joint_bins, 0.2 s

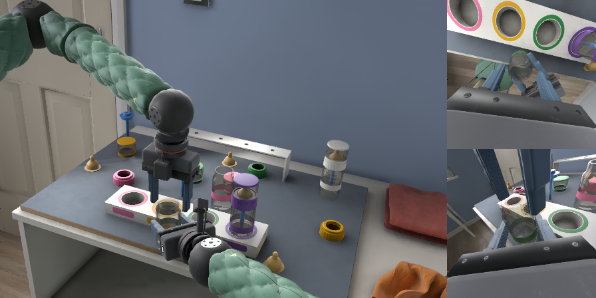R joints 87 56 -108 135 -16 -7 -89, 573 -1 74, 26 94 -22, 96 -27 0, 54. L joints 108 32 -101 124 -78 80 -66, 577 0 129, 0 0 -100, 41 -91 0, 66. Torso joints 488. Base. Camera 63 -633 675, 65 61 -45, 71 -70 6

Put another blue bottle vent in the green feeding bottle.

128 128 128 128 128 128 128 115 129 136 130 121 131 134 113 153 128 128 128 128
